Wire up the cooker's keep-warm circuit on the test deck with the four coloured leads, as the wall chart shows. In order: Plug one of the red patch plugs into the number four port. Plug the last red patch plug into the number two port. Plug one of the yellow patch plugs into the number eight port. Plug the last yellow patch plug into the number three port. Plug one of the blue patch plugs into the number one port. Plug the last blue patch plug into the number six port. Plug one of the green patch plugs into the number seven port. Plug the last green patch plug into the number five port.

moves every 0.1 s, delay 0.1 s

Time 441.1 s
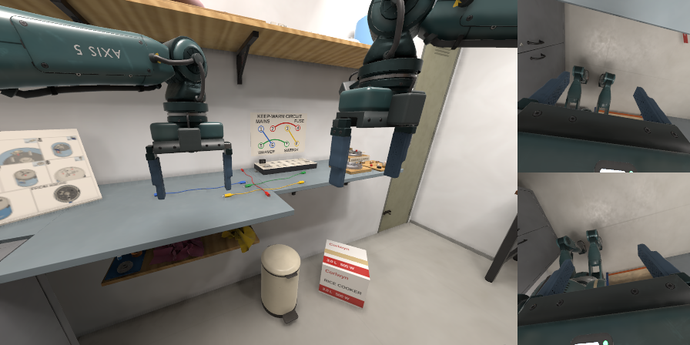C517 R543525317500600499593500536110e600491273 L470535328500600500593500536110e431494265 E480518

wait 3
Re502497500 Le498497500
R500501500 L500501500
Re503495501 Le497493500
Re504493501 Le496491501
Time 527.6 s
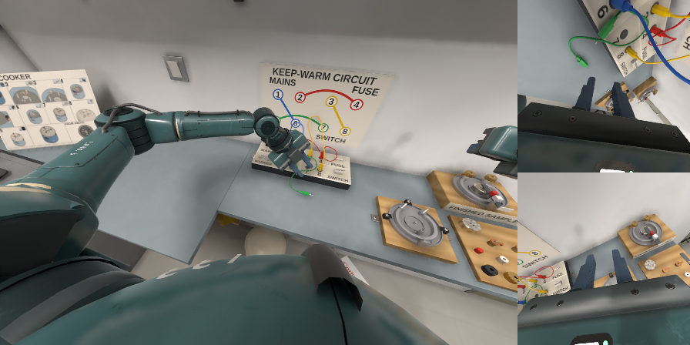C546 R620561324543559569585500447030e634524221 L539602346562579497566450556029e433554327 E518547

L506515493472475506500
L503515495474477507500e513504501
L502515496477479507500
L501514498485485505500
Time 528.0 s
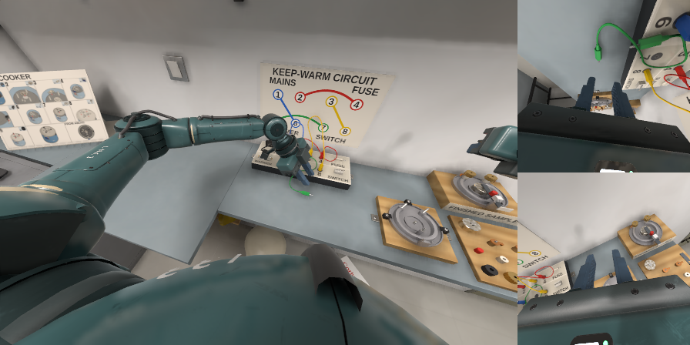C546 R620561324543559569585500447030e634524221 L541608344557580485541487590029e439556328 E518547

L501514498492492504500
L500508500
hold
L500500500500500500500
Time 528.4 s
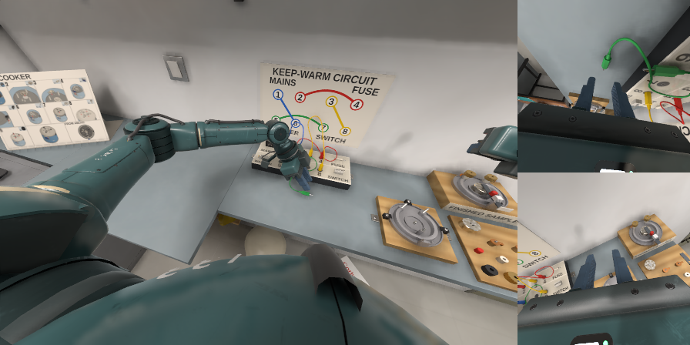C546 R620561324543559569585500447030e634524221 L542613343556581482531500595029e441558327 E518547

hold
L500502500500500500493
L500510499
L500518498
L500522498
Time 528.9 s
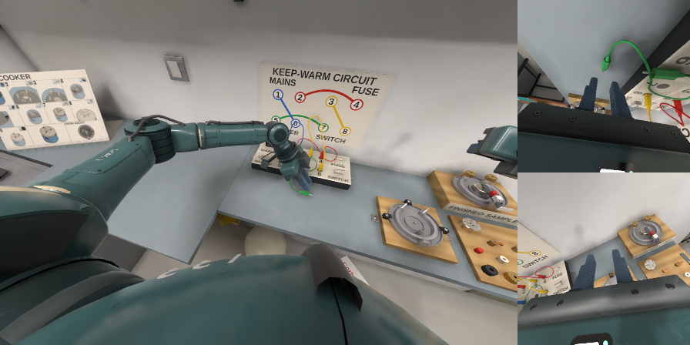C546 R620561324543559569585500447030e634524221 L542616343555581482531500595022e441560327 E518547

L500523499499501499500
L500518500
L500512500500500500500
hold
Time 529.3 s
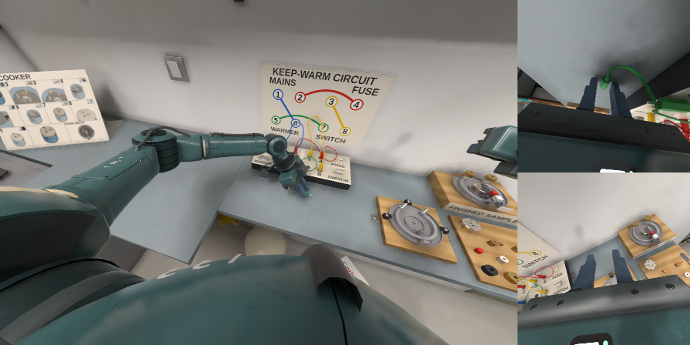C546 R620561324543559569585500447030e634524221 L542624342556581481532500595022e442564326 E518547

L500505500
hold
hold
L500505500500500501478
hold
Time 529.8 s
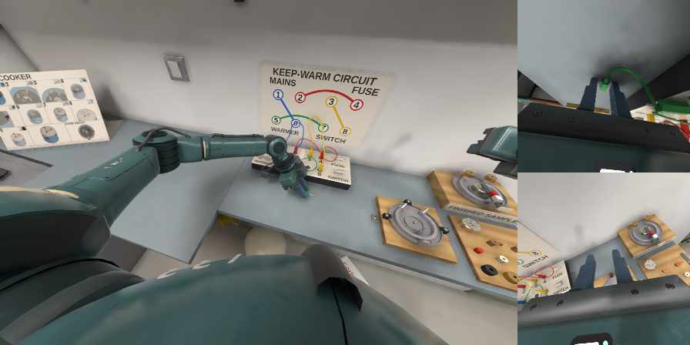C546 R620561324543559569585500447030e634524222 L542624343556581481532500595022e442564326 E518547

hold
hold
hold
hold
L500494499504504501500
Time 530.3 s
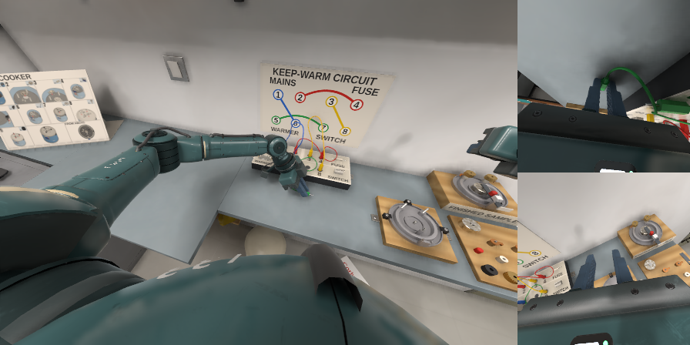C546 R620561324543559569585500447030e634524222 L542624343556581482532500595012e442564326 E518547

L500480500508508502500e501482506
L501460502511510502500e499471508
L500448502513511503500e500467508
L501443502513512503500e502464507
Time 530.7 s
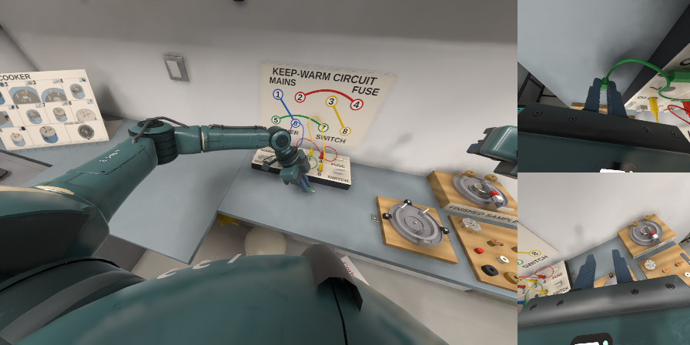C546 R620561324543559569585500447030e634524221 L542612343552584486543488590012e442554329 E518547

L502442503513512503500e503464505
L502441502513512503500e504465503
L502441502513511503500e506464501
L500441503513511502500e506466500
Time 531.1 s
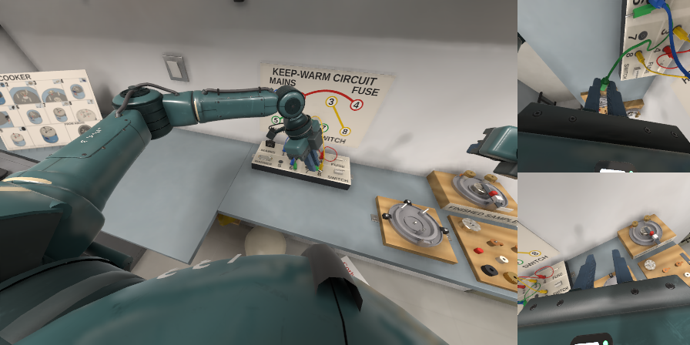C546 R620561324543559569585500447030e634524221 L542586344546589495559474576012e444538330 E518547

L499441502513512502500e505466498
L495441502513512503500e502466496
L491441502513512503500e500468495
L482446501513511503500e490470493
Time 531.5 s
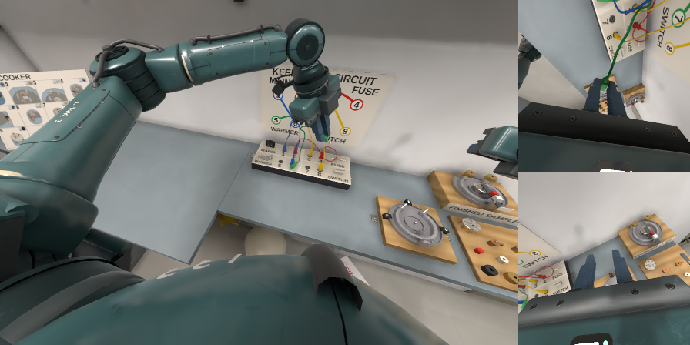C546 R620561324543559569585500447030e634524221 L541559345542591506573463557012e444523329 E518547

L471452499513511502500
L457468496513512502500
L447484492512512503500
L443492488512511503500
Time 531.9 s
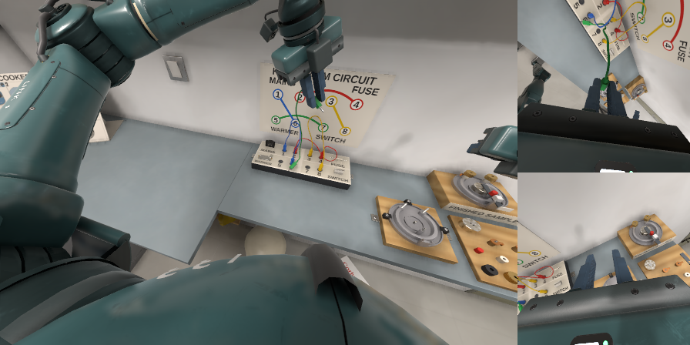C546 R620561324543559569585500447030e634524221 L525542343540590517583456535012e429516325 E518547

L443495486513511503500
L443499485513512503500e444507477
L444507487512512503500
L453523496512512503500
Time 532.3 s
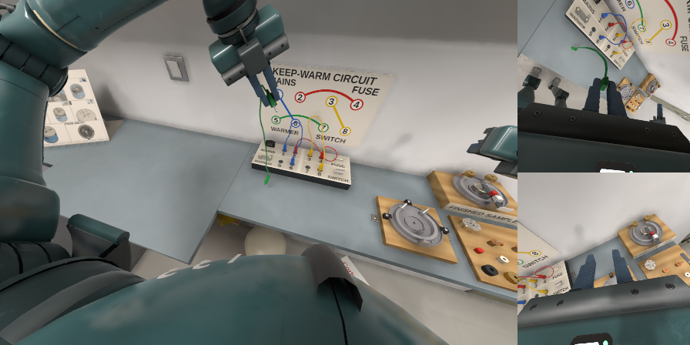C546 R620561324543559569585500447030e634524221 L500540337541587528589455510012e404520314 E518547

L466539507513512503500
L487548517513511503500
L507550523513511503500
L526545523513512503500
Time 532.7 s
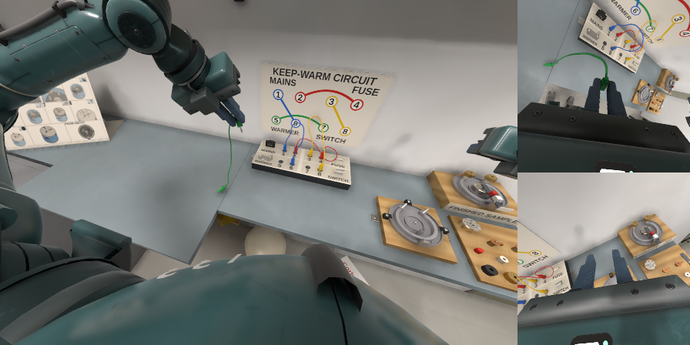C546 R620561324543559569585500447030e634524221 L489557341542582538590460486012e394532308 E518547

L538539521513512503500e525510522
L546535518513511502500
L550531516513511502500
L551531514514512502500
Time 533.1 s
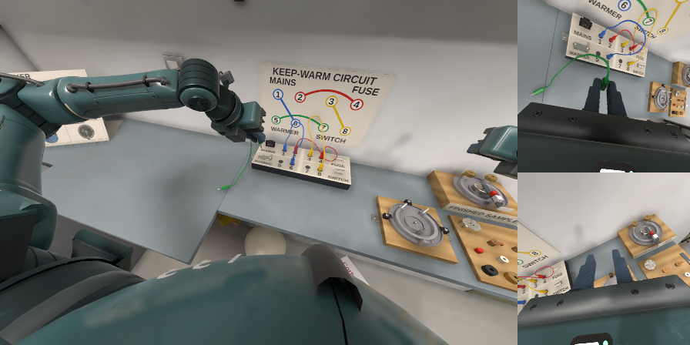C546 R620561324543559569585500447030e634524221 L506574350546576546588470462012e408537319 E518547

L550532514514512502500
L548534514513511502500
L546536515513511502500e540520512
L542537516513512502500e536519508
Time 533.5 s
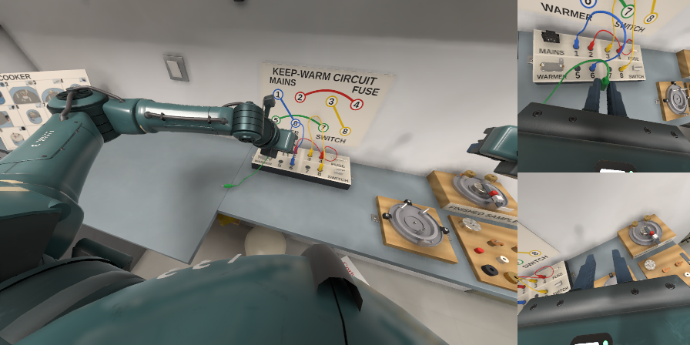C546 R620561324543559569585500447030e634524221 L527589357552568552580483442012e426546327 E518547

L537536516513512502500e531522504
L529531516511510502500e526518502
L523524515509507501500
L517515512
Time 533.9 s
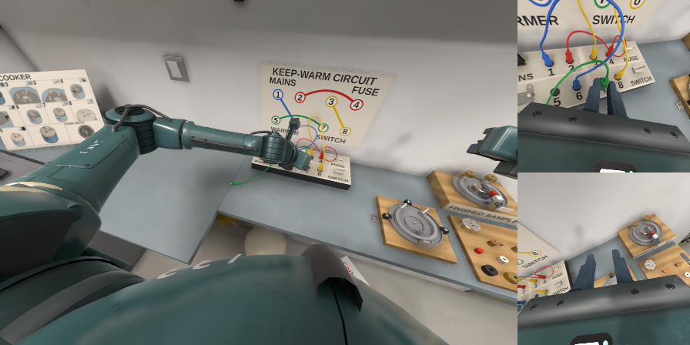C546 R620561324543559569585500447030e634524221 L542604364558561554570498428012e437554328 E518547

L512508509501501500500
L506503505
hold
hold
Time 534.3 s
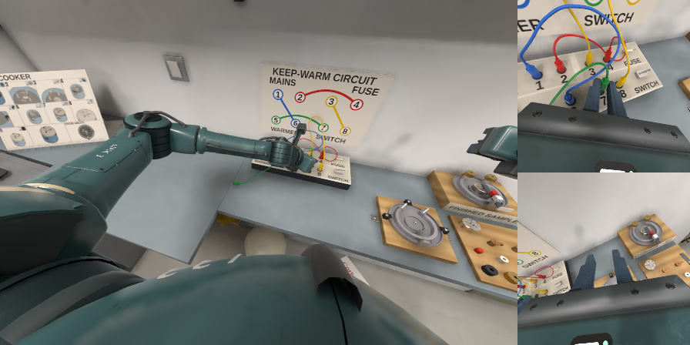C546 R620561324543559569585500447030e634524221 L546607367559560555568500427012e441555328 E518547

hold
hold
L501499500
hold
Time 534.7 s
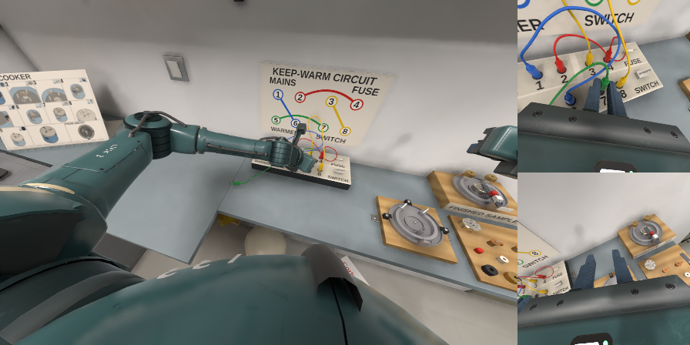C546 R620561324543559569585500447030e634524221 L546607367559560555568500427012e441555328 E518547

hold
hold
L501504501
L502508502
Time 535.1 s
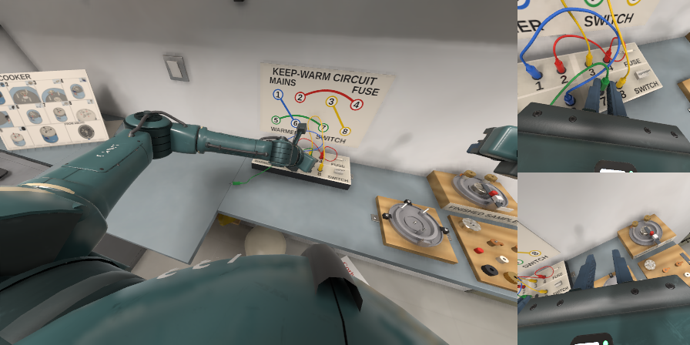C546 R620561324543559569585500447030e634524221 L546607368559560555568500427012e441556328 E518547

L501509501
L500508500
L500508500
L500508500
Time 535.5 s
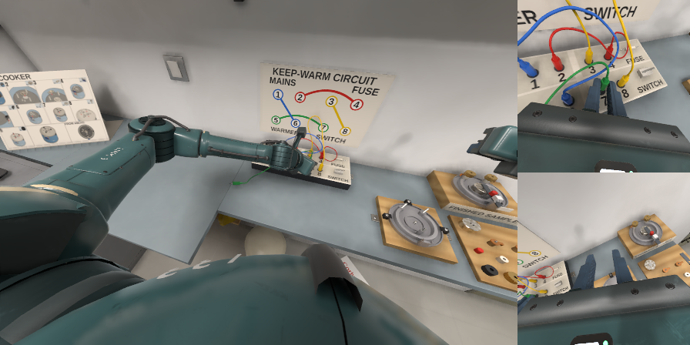C546 R620561324543559569585500447030e634524221 L547611368559559555568500427012e442558328 E518547

L499507500
L500505500
hold
hold
L500509500
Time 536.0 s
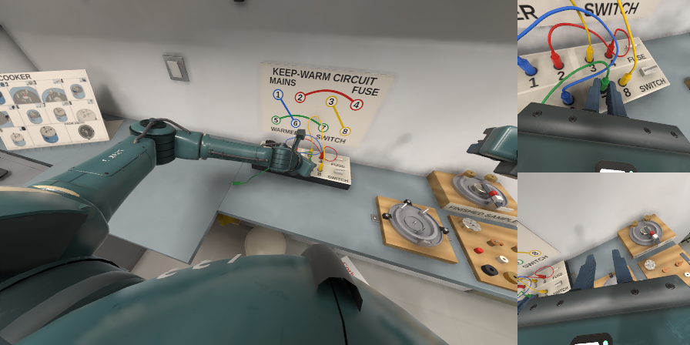C546 R620561324543559569585500447030e634524221 L546612368559559555568500427012e442559327 E518547

L501515500499500501500
L501518500498500502500
L501521500e506504499
L501520500497500502500
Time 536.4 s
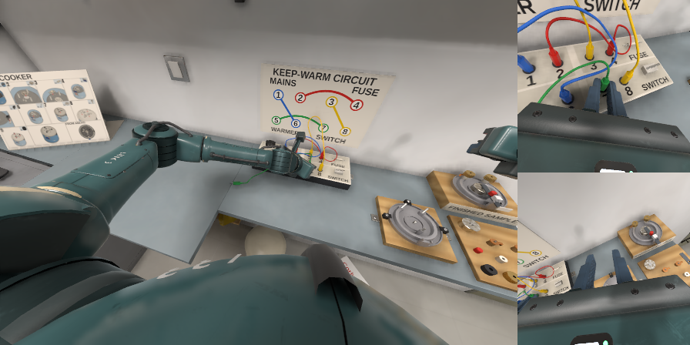C546 R620560324543558569585500447030e634524222 L547614369559558555568500427012e443561328 E518547

L500519500
L500512500497500502500
L500504500498500502500
L500501500499500501500
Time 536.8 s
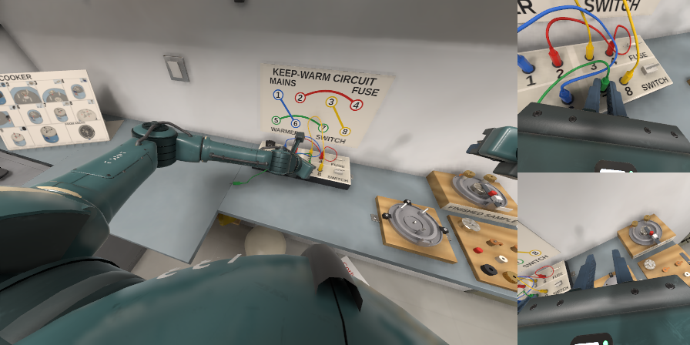C546 R620561324543559569585500447030e634524222 L546614368559559555568500427012e442560327 E518547

L500498500
hold
hold
L500499500500500500517
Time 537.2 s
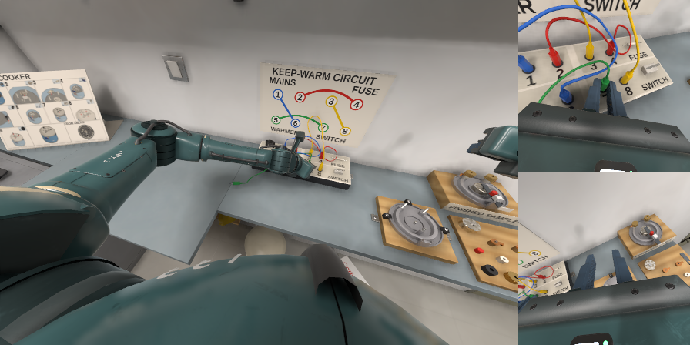C546 R620561324543559569585500447030e634524221 L546614368559559555568500427012e442560327 E518547

L499498499
L493492493
L485485487
L479479481
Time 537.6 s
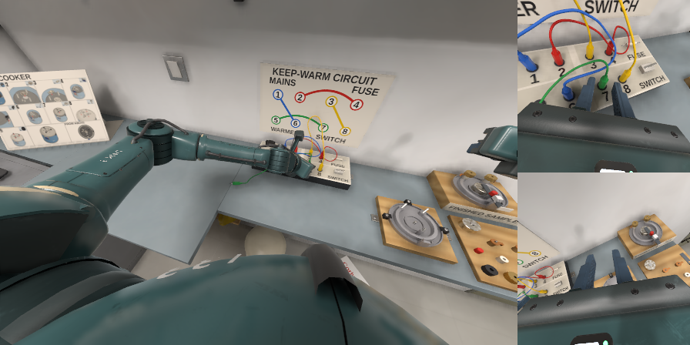C546 R620561324543559569585500447030e634524221 L543610365559559555568500427029e438558327 E518547

L475476477499500501500e473483500
L473475477497502508500
L472476478494505516500
L470477482491507521500
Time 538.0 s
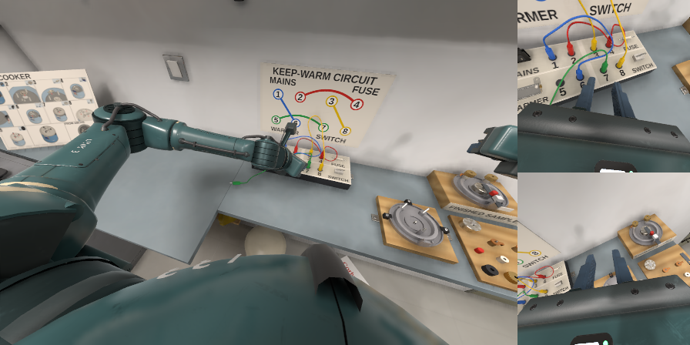C546 R620560324543559569585500447030e634524221 L532599355554568550565504424029e428546327 E518547

L467479485490508524500
L464484490490508525500
L461490494489509525500
L459497499489509525500
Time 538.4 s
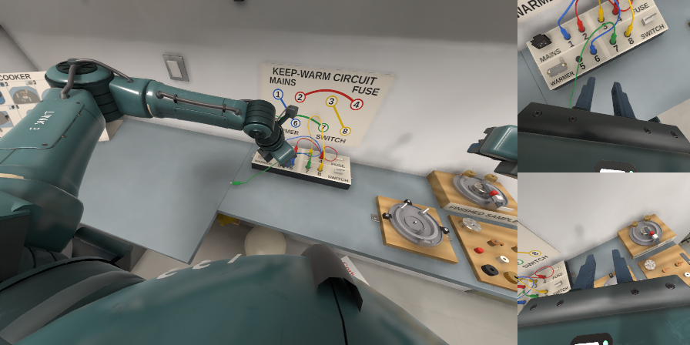C546 R620560324543559569585500447030e634524221 L516592350530590532552513416029e425530326 E518547

L459503502489508525500
L461508504489508526500e508490501
L462512505490509526500e515493503
L464515506490509525500e517498504
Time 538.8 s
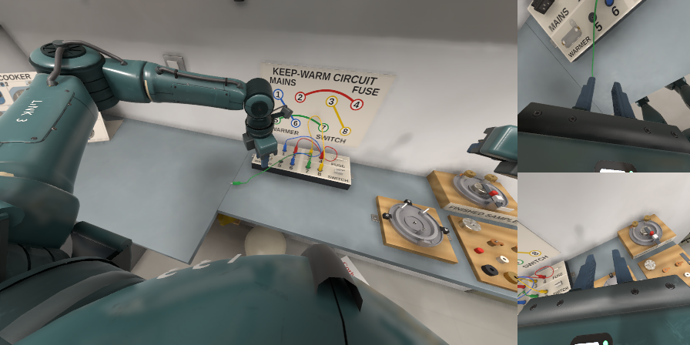C546 R620561324543559569585500447030e634524221 L498595351496599515534515407029e428526327 E518547

L466518506490508525500
L469521506490508525500
L473523505491508525500
L478524504491508524500
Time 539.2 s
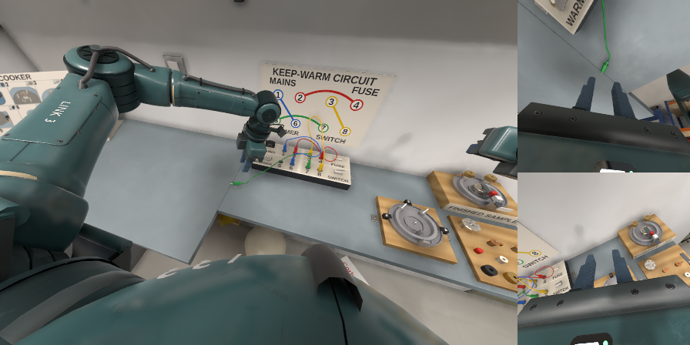C546 R620561324543559569585500447030e634524221 L484604353461592502517510402029e438529329 E518547

L483522503491508524500
L489517501492507520500
L495511500494505515500
L498505500497503508500
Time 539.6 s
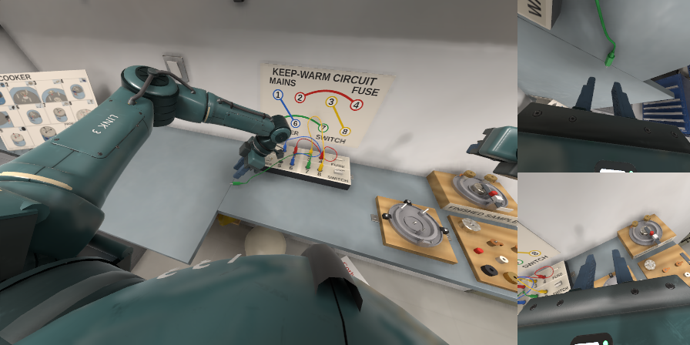C546 R620561324543559569585500447030e634524221 L479612354435576496506500400029e452537330 E518547

hold
L500500501501500500500
hold
L500502500500500500494
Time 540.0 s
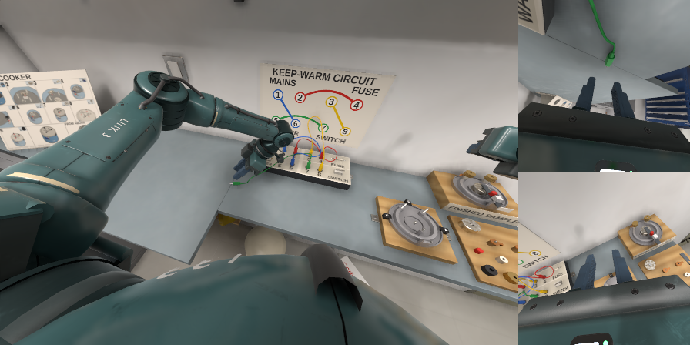C546 R620561324543559569585500447030e634524221 L479612354433574497505500400029e453537330 E518547

L499510499
L499519498
L499523498e505510499
L499523499501500500500
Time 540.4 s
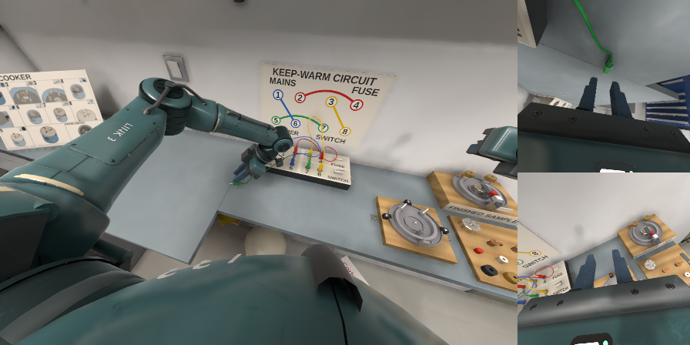C546 R620561324543559569585500447030e634524221 L479619353433574496505499400023e455541330 E518547

L500519499
L500513500
L500506501
hold
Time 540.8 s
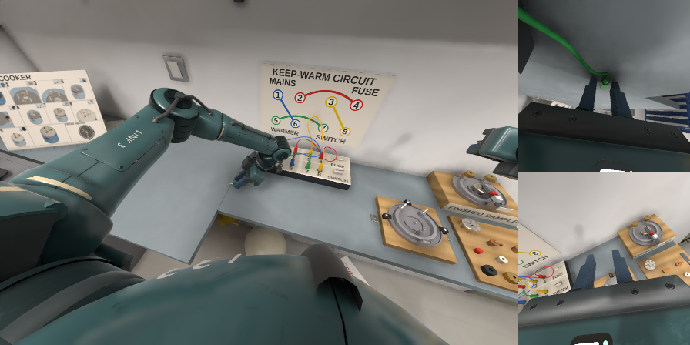C546 R620561324543559569585500447030e634524222 L479625353433574497505500400023e456545330 E518547

hold
L500503500500501500476
hold
hold
hold
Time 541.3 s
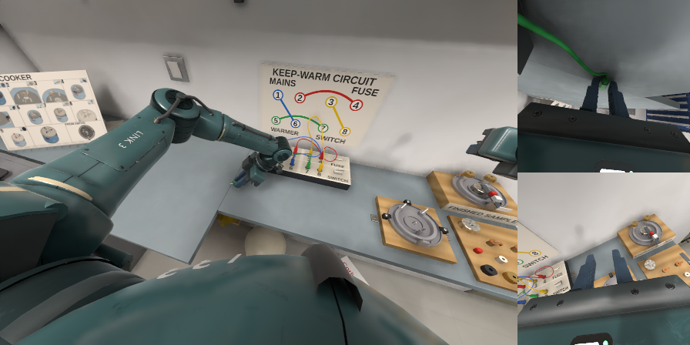C546 R620561324543559569585500447030e634524222 L479625353432574497504500400013e457545330 E518547

hold
hold
L501499502503498490500
L503492502505496481500
L507482503506494476500
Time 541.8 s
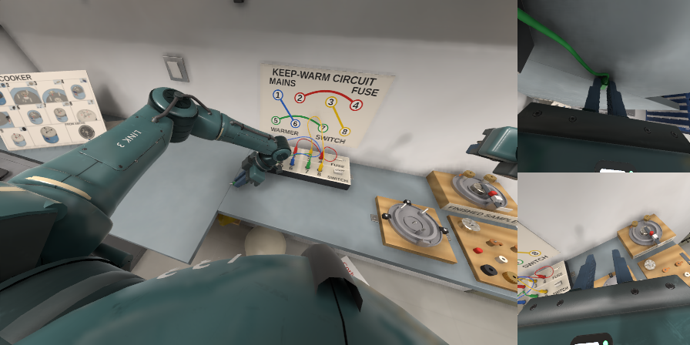C546 R620561324543559569585500447030e634524221 L479624353440580499506503400012e449541330 E518547

L510475504506494474500
L515472506506494473500e457481495
L519473509506494473500e463484493
L524476513507494473500
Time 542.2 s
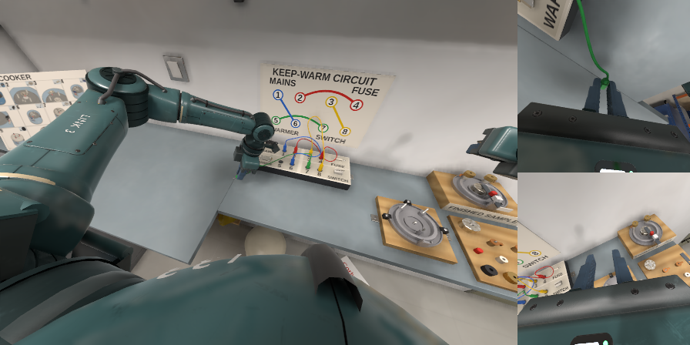C546 R620561324543559569585500447030e634524221 L485613356475597504517508402012e430532328 E518547

L528481516507493473500
L531488517507494473500
L534493518507494473500
L535498519507494473500
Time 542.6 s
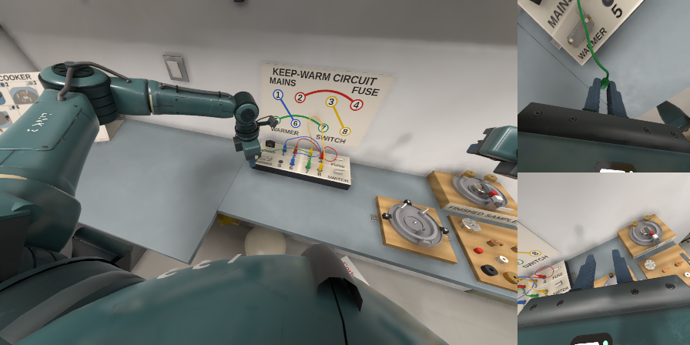C546 R620561324543559569585500447030e634524221 L497605363515598515531510405012e421535325 E518547

L535501519507494473500
L533503518507494473500
L531504517507494474500e495521497
L526504513506495478500e499519498
